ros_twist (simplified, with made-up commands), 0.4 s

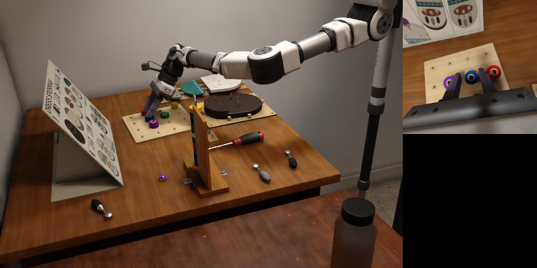R 946 -72 45, 57 20 -80, 33 -94 0, 40. Base. Camera 720 1258 659, 3 -88 -48, -100 0 -7

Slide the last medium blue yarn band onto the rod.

twist: {linear: {x: 0.001, y: 0.000, z: -0.030}, angular: {x: -0.02, y: -0.01, z: 0.01}}
gripper: {position: 0.034}
cmd_vel: {linear: {x: 0.000, y: 0.000}, angular: {z: 0.000}}
